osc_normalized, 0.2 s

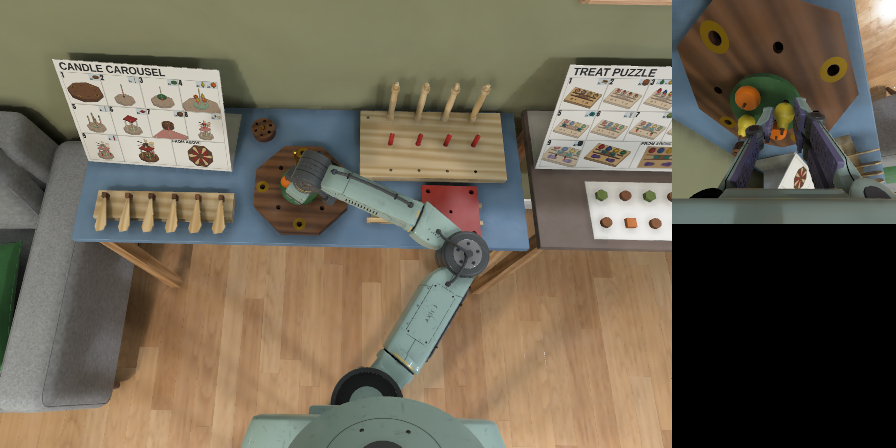R 744 166 91, 22 19 -96, -84 53 -8, 25. Base. Camera 251 56 1236, 33 1 -94, 2 -100 0

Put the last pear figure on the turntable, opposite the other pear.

[0.005, 0.000, -0.026, 0.000, 0.000, 0.000, 0.69, 0.000, 0.000, 0.000]
